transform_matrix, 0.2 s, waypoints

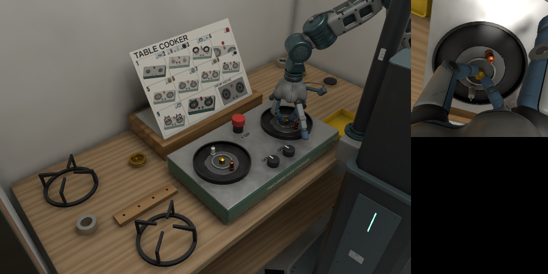R -118 390 100, 1 0 -100, -90 44 -1, 12, tips 0 -15 156, 119 0 142, 0 16 157, -119 0 142. Base. Camera -986 -129 832, 52 56 -64, 72 -69 -2
matrix: -0.436 -0.900 0.006 -0.118 -0.900 0.436 0.000 0.390 -0.003 -0.005 -1.000 0.100; gripper: 0.012; thumb: 0.000 -0.015 0.156; index: 0.119 0.000 0.142; middle: 0.000 0.016 0.157; ring: -0.119 0.000 0.142
base: 0.000 0.000 0.000

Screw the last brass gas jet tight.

matrix: -0.736 -0.677 0.001 -0.118 -0.677 0.736 0.005 0.390 -0.004 0.003 -1.000 0.101; gripper: 0.001; thumb: 0.000 0.005 0.145; index: 0.112 0.000 0.147; middle: 0.000 -0.015 0.136; ring: -0.112 0.000 0.147
base: 0.000 0.000 -0.001
